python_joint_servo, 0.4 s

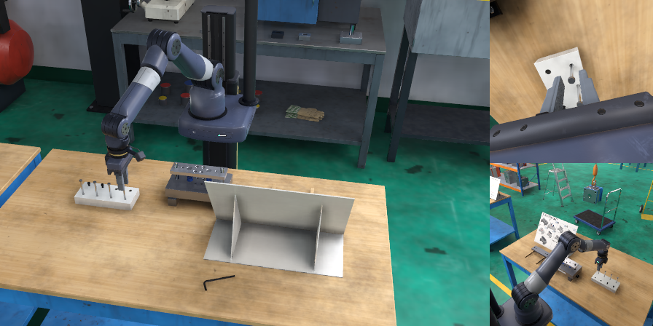R joints 15 58 56 0 67 -105, 629 -149 916, -1 -1 -100, 100 2 -1, 26. Torso joints 523. Base. Camera 1956 489 1969, -82 -14 -56, -18 98 2
arm.servo_j([0.253, 1.004, 0.969, -0.008, 1.172, -1.841])
arm.gripper.move(0.026)
torso.move(0.523)
base.move(0.000, 0.000, 0.000)

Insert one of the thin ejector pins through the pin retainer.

arm.servo_j([0.256, 1.002, 0.972, -0.001, 1.167, -1.846])
arm.gripper.move(0.000)
